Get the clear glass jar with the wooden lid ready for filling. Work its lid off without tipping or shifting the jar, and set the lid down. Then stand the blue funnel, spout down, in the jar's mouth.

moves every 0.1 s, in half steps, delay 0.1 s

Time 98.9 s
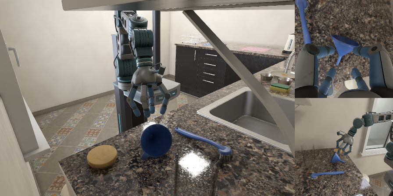C524 R500580399508593465402513512076t500452657i547500658m500547658r453500658e475501492

R512480436521464516500t500495500i505500500m500505500r495500500
R511490445522472513500t500489500i512500500m500512500r488500500
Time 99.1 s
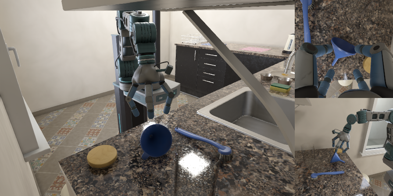C524 R502577392506596473400506498088t500446658i553500658m500553658r447500658e478504482

R509500454521480509500t500495500i506500500m500505500r494500500
R508504465517486506500t500492500i509500500m500509500r491500500
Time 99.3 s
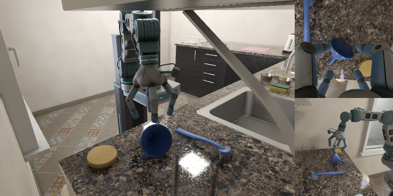C524 R503576387504598481401502489097t500441658i558500658m500558658r442500658e482507472

R505504474513488506500
R503502486508494504500
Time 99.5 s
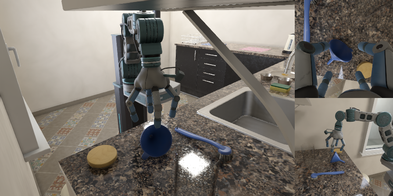C524 R503576384503599488401501484105t500437658i562500658m500562658r438500658e485510464

R500502496503498501500
R498500501
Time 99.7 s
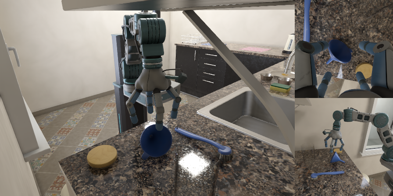C524 R504577383502600490402500482109t500436658i564500658m500564658r436500658e487512460

hold
hold
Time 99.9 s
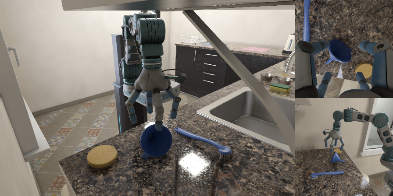C524 R503577383502599490402500482109t500436658i564500658m500564658r436500658e487512460

Rt500495501i509500500m500505501r491500500
Rt500486502i526500498m500514502r474500498
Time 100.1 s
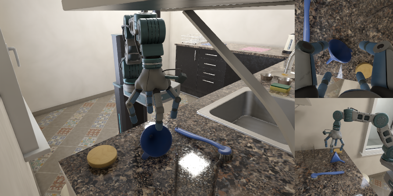C524 R503577383502599490402500482110t500435658i565500658m500565658r435500658e487512460

Rt500478501i546500490m500523501r452500488
Rt500479499i546500484m500523498r455500484
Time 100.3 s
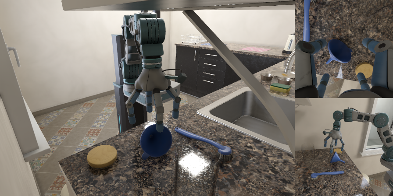C524 R503577383502599490402500482129t500425659i581500657m500574659r419500658e487512460

Rt500486498r469500485
Ri514500490
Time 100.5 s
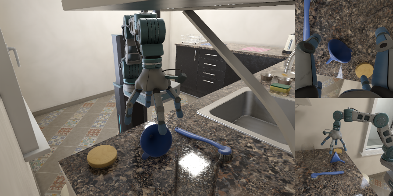C524 R503577383502599490402500482159t500411658i612500648m500589659r388500647e487512460

Ri508500493r492500494
hold
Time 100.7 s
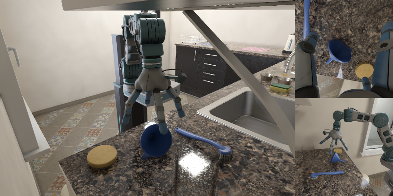C524 R503577383502599490402500482160t500407657i620500642m500592657r380500641e487512460

R502504499t500505500m500496500r497500497
R504522500509494501500t500503501i501500499m500494502r499500499
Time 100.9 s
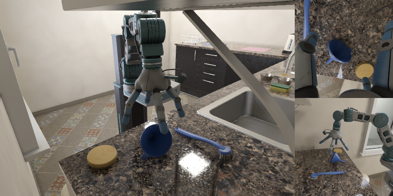C524 R503577383502599490402500482160t500407657i623500639m500592657r377500639e487512460

R508544499518488504500t500504500i501500499m500495500r499500499
R510562498524488506500t500504500m500496500
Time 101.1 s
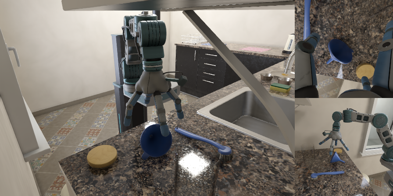C524 R504580383502600494402500479159t500410658i623500639m500588658r377500639e488513459

R509570501526490505500t500509499m500491499
R505564502521494505500t500502501i499500500m500497501r501500501
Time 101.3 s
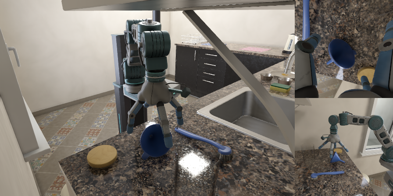C524 R505587383499600503403500475153t500414658i624500638m500586658r376500638e490516453

R501554502517498506500t500504501i495500504m500493502r505500504
R501542504515500505500t500504500i501500500m500496500r500500499
